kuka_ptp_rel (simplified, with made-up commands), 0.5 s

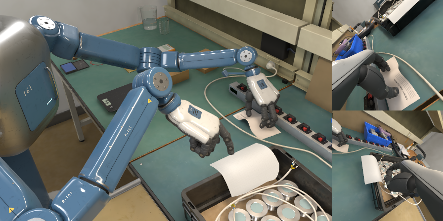R joints 73 33 -64 112 47 -98 66, 738 -77 226, 0 0 -100, 100 0 0, 0, tips 46 111 134, 41 156 172, 7 57 91, -14 54 84, -31 53 78. L joints 54 31 -29 57 67 -74 -49, 926 371 21, 3 3 -100, -63 78 0, 74, tips 28 -17 177, 31 -106 177, 6 -119 178, -14 -54 84, -30 -54 77. Torso joints 333. Camera 832 -774 921, -21 77 -60, 97 22 -6

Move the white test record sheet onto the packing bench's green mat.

R: PTP_REL {A1 0.00, A2 -0.07, A3 -0.01, A4 0.04, A5 -0.02, A6 -0.03, A7 0.03}
L: PTP_REL {A1 -0.01, A2 0.03, A3 -0.01, A4 0.13, A5 -0.03, A6 0.00, A7 0.13}
L: GRIP(97.7)
L: SET_thumb({thumb_x 3.6, thumb_y 25.3, thumb_z -1.7})
L: SET_index({index_x -0.1, index_y 1.6, index_z -0.2})
